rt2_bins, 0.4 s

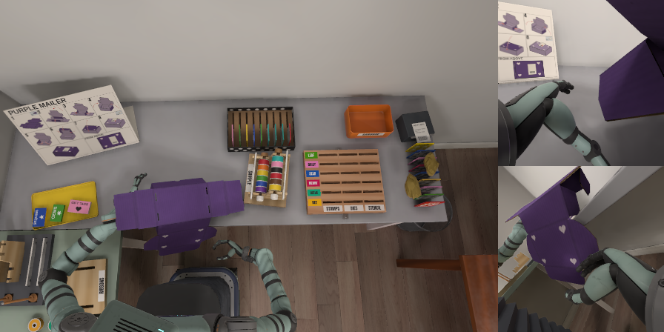R 301 -129 727, -38 92 -3, 91 37 -16, 36, tips 13 15 104, 18 64 105, 3 64 105. L 561 140 849, 23 -72 -66, -96 -28 -4, 81, tips 13 31 89, 18 -111 90, 3 -111 91. Base. Camera 276 -281 2206, 27 0 -96, -2 -100 -1

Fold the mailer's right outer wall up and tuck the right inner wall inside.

0 142 149 93 139 166 113 139 128 128 128 128 128 128 128 128 128 128 128 128 128 128 128 0 128 128 128 128 128 128 128 128 128 128 128 128
